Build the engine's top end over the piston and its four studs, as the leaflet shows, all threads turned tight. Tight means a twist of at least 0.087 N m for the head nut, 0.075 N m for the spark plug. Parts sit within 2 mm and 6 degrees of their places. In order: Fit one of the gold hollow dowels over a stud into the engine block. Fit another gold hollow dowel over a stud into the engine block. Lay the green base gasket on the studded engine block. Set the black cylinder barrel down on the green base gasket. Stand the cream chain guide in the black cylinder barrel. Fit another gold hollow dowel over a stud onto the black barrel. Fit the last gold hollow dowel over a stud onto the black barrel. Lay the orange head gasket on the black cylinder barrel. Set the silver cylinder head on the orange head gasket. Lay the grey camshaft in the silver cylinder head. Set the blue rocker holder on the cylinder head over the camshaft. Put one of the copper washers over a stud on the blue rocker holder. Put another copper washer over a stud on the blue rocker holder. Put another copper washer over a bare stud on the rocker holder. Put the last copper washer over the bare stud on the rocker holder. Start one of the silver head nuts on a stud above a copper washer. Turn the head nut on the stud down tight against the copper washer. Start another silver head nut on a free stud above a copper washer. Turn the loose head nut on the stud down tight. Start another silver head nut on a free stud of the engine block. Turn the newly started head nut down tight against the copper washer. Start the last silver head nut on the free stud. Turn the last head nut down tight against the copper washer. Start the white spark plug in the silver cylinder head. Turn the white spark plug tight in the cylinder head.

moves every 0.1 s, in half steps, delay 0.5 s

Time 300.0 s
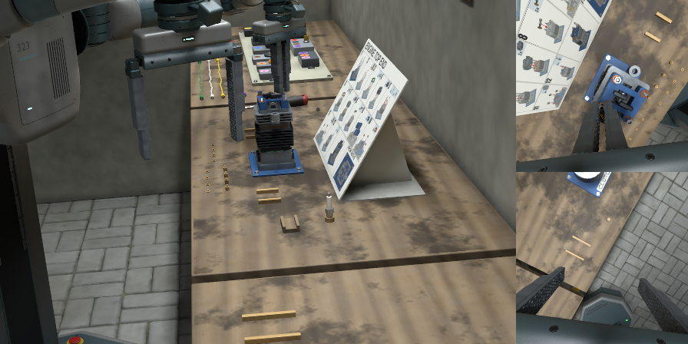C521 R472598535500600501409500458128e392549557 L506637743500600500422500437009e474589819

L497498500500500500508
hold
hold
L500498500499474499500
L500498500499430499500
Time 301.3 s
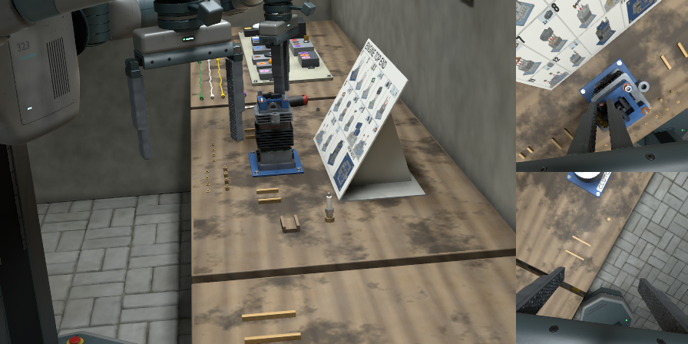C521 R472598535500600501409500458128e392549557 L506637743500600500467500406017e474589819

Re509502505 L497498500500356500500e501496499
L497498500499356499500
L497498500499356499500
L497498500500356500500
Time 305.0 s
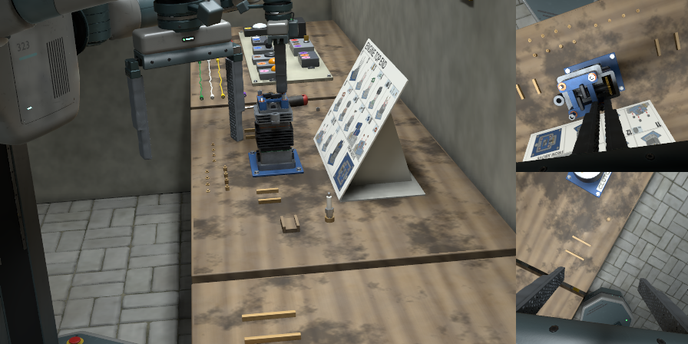C521 R472598535500600501409500458128e392549556 L506636743500600500518500598009e473587819

L497500500500650500500
L497500500500648500500
L497500500500648500500e504502498
L497500500500650500500
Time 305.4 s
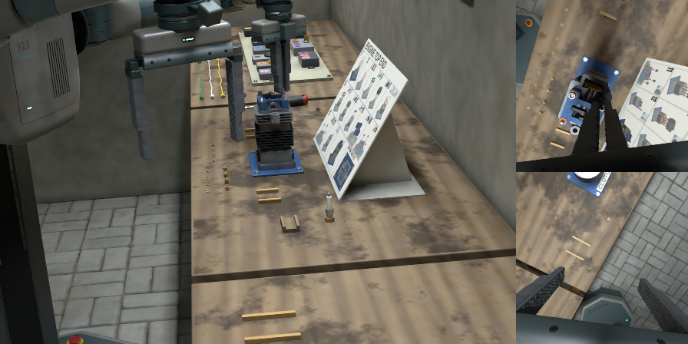C521 R472598535500600501409500458128e392549556 L506637742500600500587500550009e474587819

L497500500500632500500
L497500500500588500500
hold
hold
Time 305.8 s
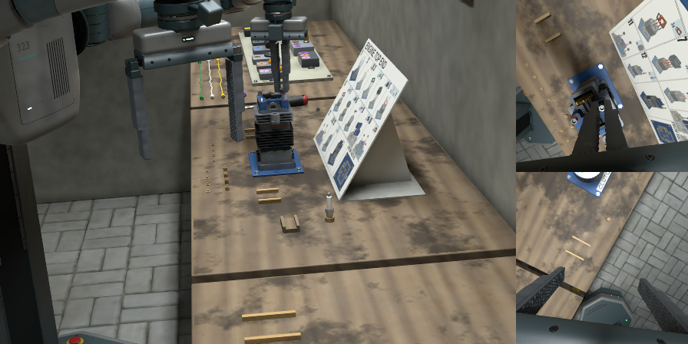C521 R472598535500600501409500458128e392549557 L506637742500600500594500467009e474588819

hold
hold
L499500501500520500500
L499500501500538500500
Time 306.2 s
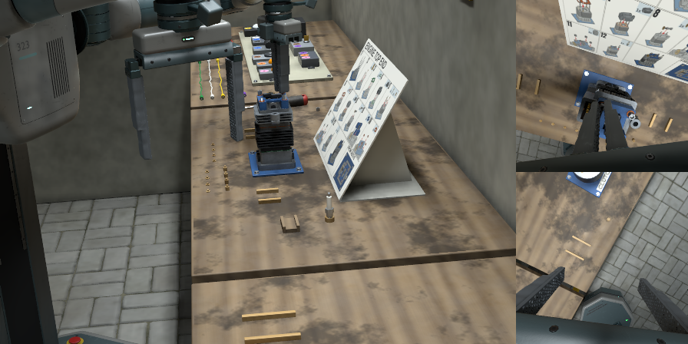C521 R472598535500600501409500458128e392549556 L506637742500600500546500411009e474588819

L497500500500536500500
hold
hold
hold
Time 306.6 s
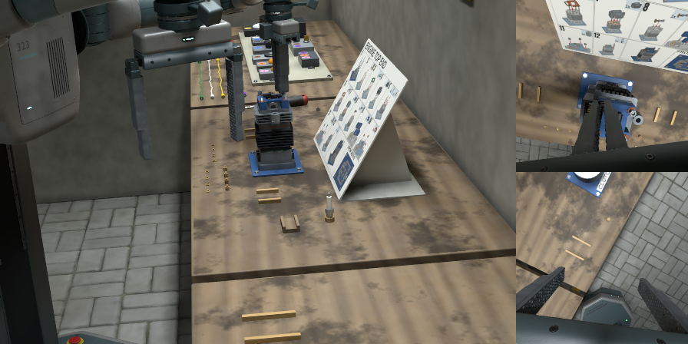C521 R472598535500600501409500458128e392549556 L506637742500600500541500409009e474588819

hold
L497500500500502500510
L497500500500502500508
hold
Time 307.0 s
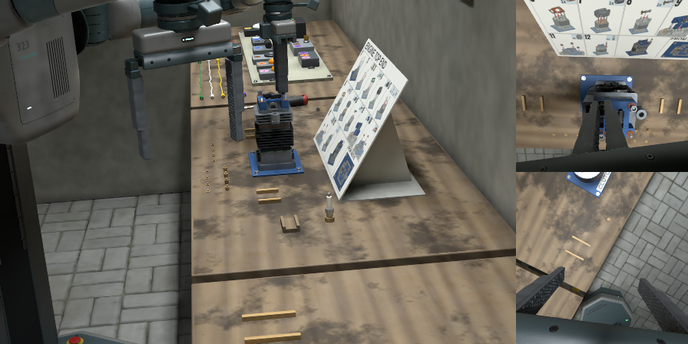C521 R472598535500600501409500458128e392549556 L506637742500600500525500403009e474589819

hold
L500484503500498500500
L500462508500494500500
L506450535500488500500
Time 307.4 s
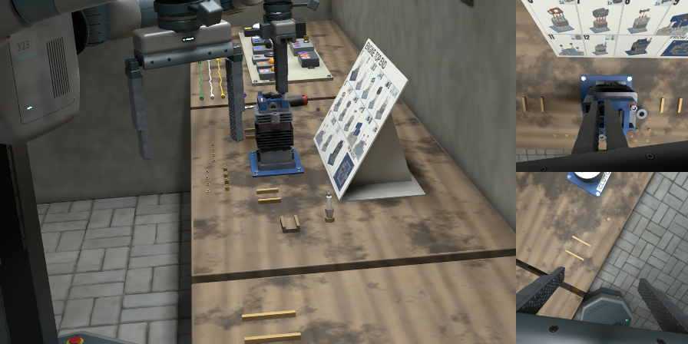C521 R472598535500600501409500458128e392549556 L506637742500600500524500403010e474589819

L516454577501478499500
L525472618501468499500
L532490643500462500500
L533506651500460500500
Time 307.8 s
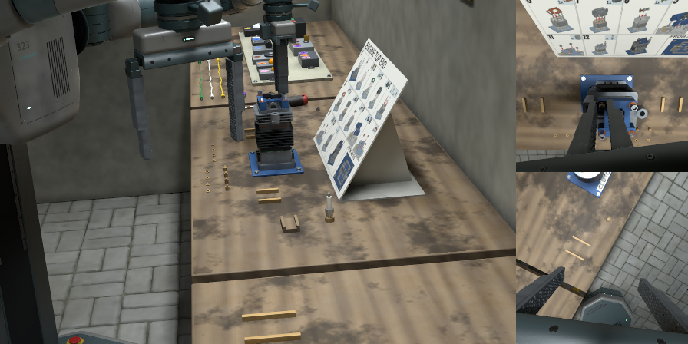C521 R472598535500600501409500458128e392549556 L506637743499600500523500403017e474589819

L535514651500460500500
L534522650501460499500
L534526650501460499500
L532532649501460499500
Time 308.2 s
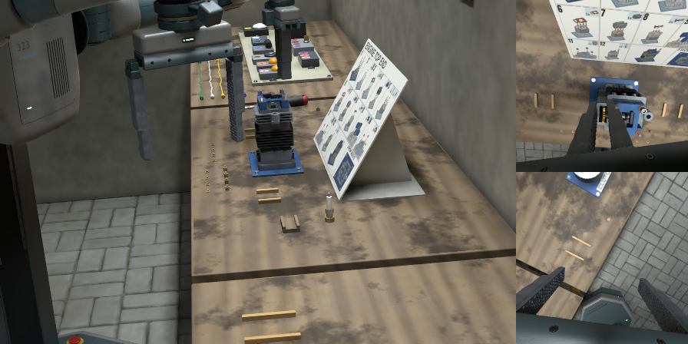C521 R472598534500600501409500458128e392549556 L509630753500600500533500406017e469587824

L532538649501460499500
L532544646501460499503
L532550643501460499500
L532558640501460499500
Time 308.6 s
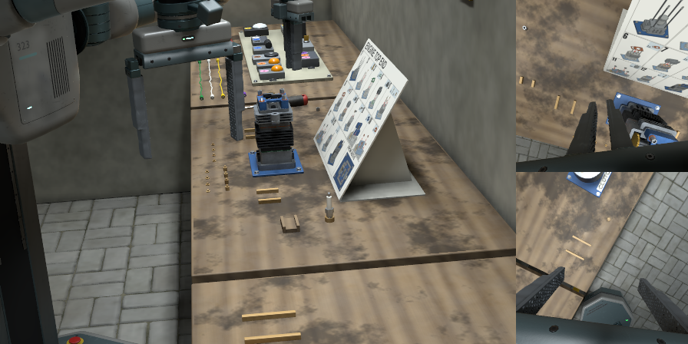C521 R472597535500600501409500458128e392549556 L515631775499600499552500414017e457587835

L532564637501460499500
L530574630503460500500
L527586625504460498500
L523596608504462498500
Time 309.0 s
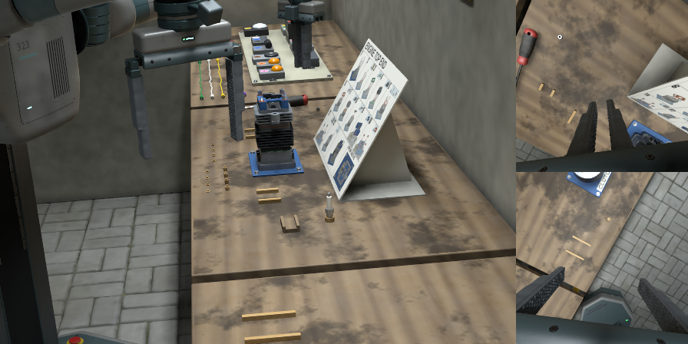C521 R472598535500600501409500458128e392549556 L522638802499600499572500431020e448587842

L520600588503464497500
L514594562501468499500
L509582538501474499500
L504564520501482499500
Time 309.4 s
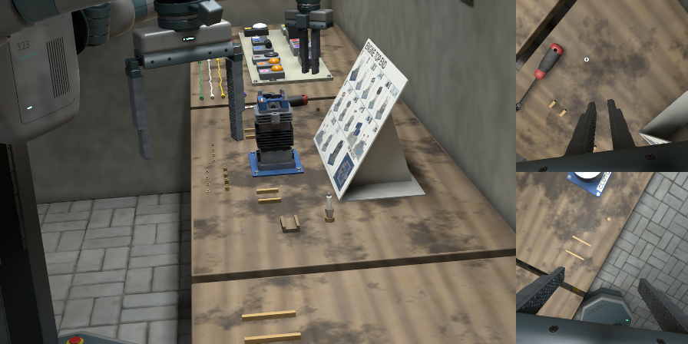C521 R472598535500600501409500458128e392549556 L528649826499600498586500449020e445588843

L500544508501488499500
L500524503
hold
hold
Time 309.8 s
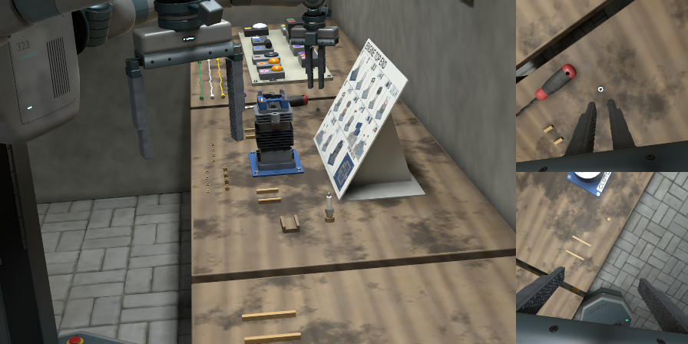C521 R472598535500600501409500458128e392549556 L532665842499600499595500469020e447590842

hold
hold
hold
hold
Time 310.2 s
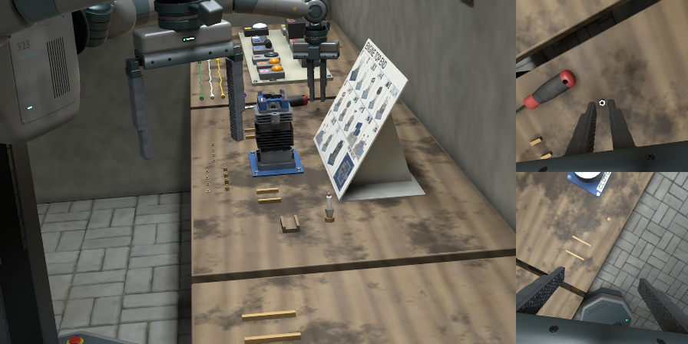C521 R472598535500600501409500458128e392549556 L533674845499600500597500477020e449592841

L497496497
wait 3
L496508499500498500500
L496518499
L496524499
L496522499500498500500
L499514499
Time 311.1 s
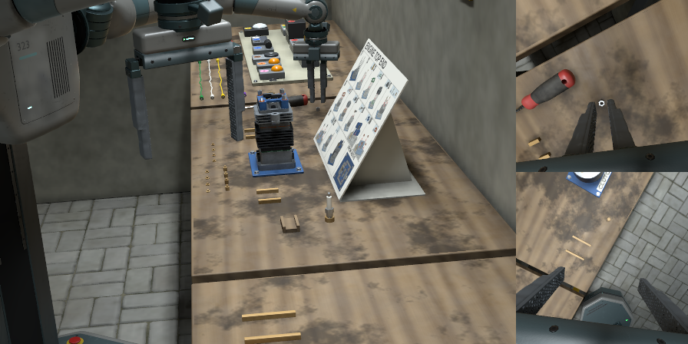C521 R472598535500600501409500458128e392549556 L533675845500600500597500477020e449592841

L499508499
hold
hold
hold
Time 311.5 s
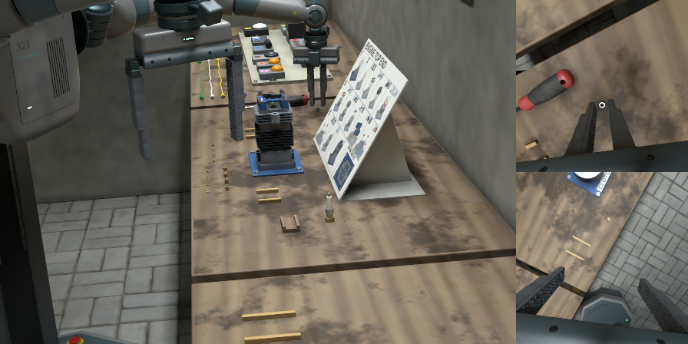C521 R472598535500600501409500458128e392549556 L533678844499600500598500478020e449593841

L497498500501500499480
hold
hold
hold
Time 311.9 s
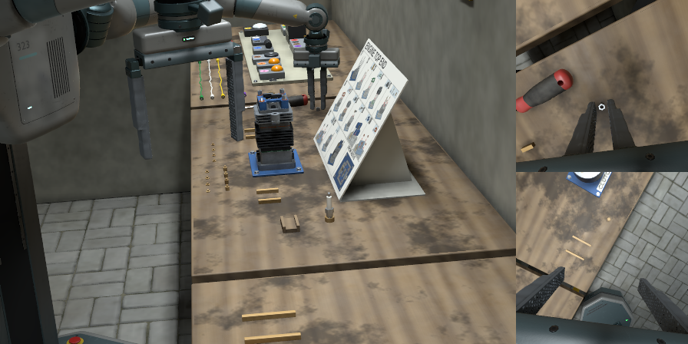C521 R472598535500600501409500458128e392549556 L533680844500600500598500479020e450593840

hold
hold
L495472493500486500500
L492444482500468500500
L484414455499442499500
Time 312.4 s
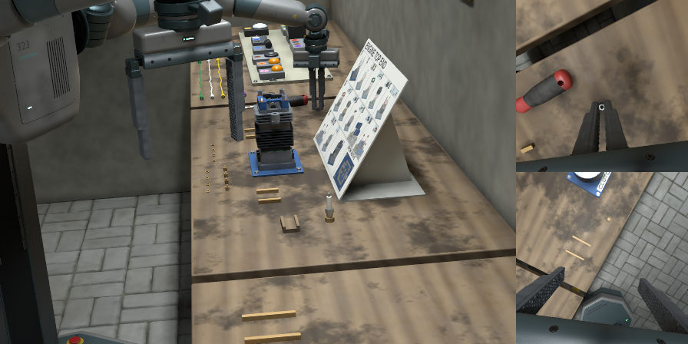C521 R472598535500600501409500458128e392549556 L533680844500600500598500479009e449593841

L475398426499422499500
L467398402500410500500
L462402387499404501500
L459412379499402501500
L457420372497400500500
L456428368499400501500
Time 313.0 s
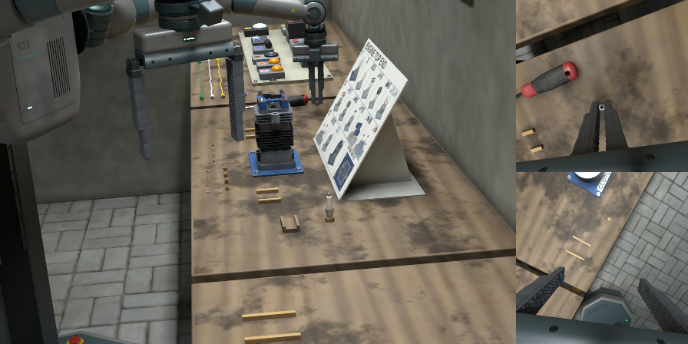C521 R472598535500600501409500458128e392549556 L532673842500600500600500494009e447591842

L454432366499400501500
L454436363499400501500
L454438361499400501500
L454442361497400500500
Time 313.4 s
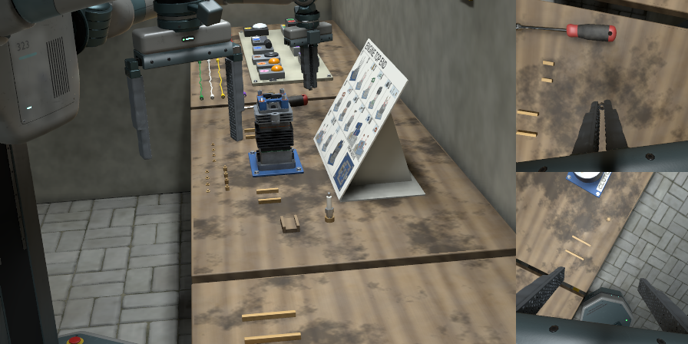C521 R472598535500600501409500458128e392549557 L526657825501600501589499546009e443588845

L455446362497402500500
Re506504503 L455450365499404501500e563504457
L454452363499404501500
L455454365499404501500
